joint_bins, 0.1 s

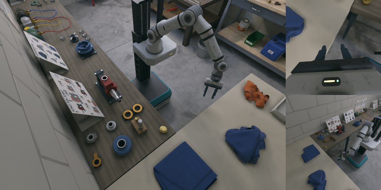R joints -9 43 90 -51 43 103, 720 -11 137, 32 -49 -81, -83 -55 0, 48. Torso joints 503. Base. Camera 944 -718 1059, -46 30 -84, 57 82 -2

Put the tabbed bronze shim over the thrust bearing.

128 128 128 128 128 128 112 128 146 129 123
